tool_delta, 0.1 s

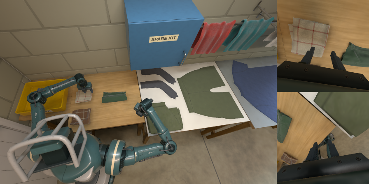R 29 921 322, -17 99 4, 85 16 -50, 33. L -434 998 556, -1 100 0, 100 1 7, 54. Base. Camera 1080, 2 87 49, 100 -2 0

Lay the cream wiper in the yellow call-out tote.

R500500500 L501493522500500500510
